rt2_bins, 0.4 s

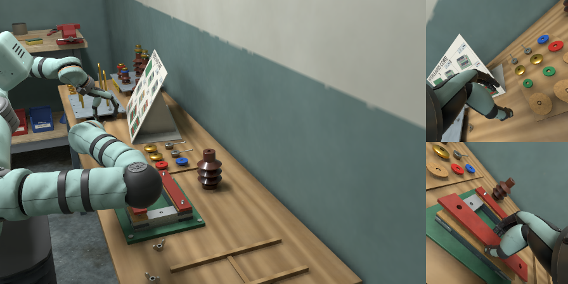R 443 -44 879, 0 0 -100, 100 -1 0, 28, tips 12 18 104, 17 58 105, 3 58 105. L 453 365 951, 0 0 -100, -97 -25 0, 53, tips 13 -7 104, 17 -72 105, 3 -72 105. Base. Camera 250 -1147 1493, 34 85 -40, 93 -37 -2

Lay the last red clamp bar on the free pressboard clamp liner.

0 128 128 121 128 128 128 214 128 128 128 128 128 128 128 128 128 128 128 128 128 128 128 87 128 128 128 128 128 128 128 128 128 128 128 128
